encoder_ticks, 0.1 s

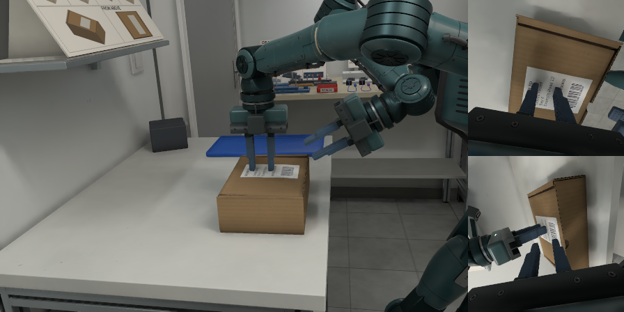R joints 116 -7 -109 116 -123 101 43, 419 41 121, 87 -15 -47, -46 8 -88, 23. L joints 113 7 -117 70 -60 77 -46, 525 21 86, 0 0 -100, -98 19 -1, 28. Torso joints 381. Base. Camera 547 878 387, 4 -95 -31, -100 -1 -8
3364,1974,804,3370,652,3198,2533,23,3332,2131,722,2849,1364,2926,1519,28,381,0,0,2048

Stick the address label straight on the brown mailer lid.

3405,1980,800,3380,686,3174,2542,59,3325,2129,720,2844,1364,2926,1515,28,381,0,0,2048
